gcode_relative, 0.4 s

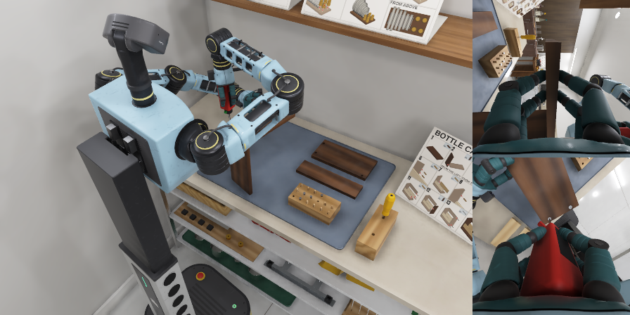R 368 16 429, -3 -5 -100, -58 -81 6, 15, tips 21 -14 127, 19 17 129, -19 17 129, -19 -17 129. L 545 2 280, -12 -99 6, 2 6 100, 8, tips 19 12 130, 19 -12 130, -19 -12 130, -19 12 130. Base. Camera -395 -849 1291, 47 53 -71, 69 -72 -8

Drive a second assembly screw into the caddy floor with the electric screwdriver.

T1 G91 G1 X0.0 Y0.0 Z0.0 A0.0 B0.0 C0.0 S0.2
T2 G91 G1 X0.5 Y-0.6 Z-0.2 A-0.1 B0.1 C-0.4 S0.0
T2 M100 (middle) 0.0 0.2 -0.9
T2 M100 (ring) 0.0 0.1 -1.9
